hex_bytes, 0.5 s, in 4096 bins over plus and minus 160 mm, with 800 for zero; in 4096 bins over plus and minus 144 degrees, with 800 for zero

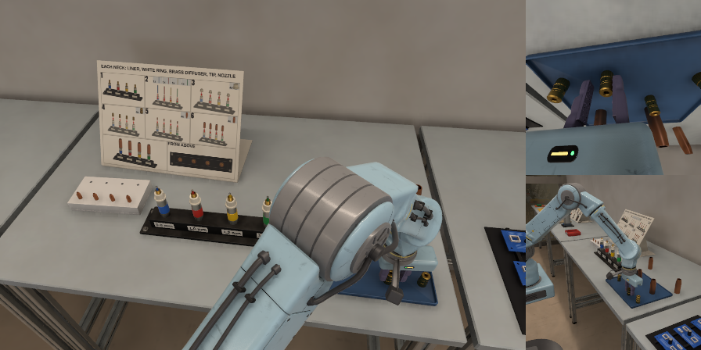R 241 687 391, -1 100 0, -100 -1 6, 30. Base. Camera 717, -2 70 71, 100 3 0

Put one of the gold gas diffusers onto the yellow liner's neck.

800800800800800800FFF800800800
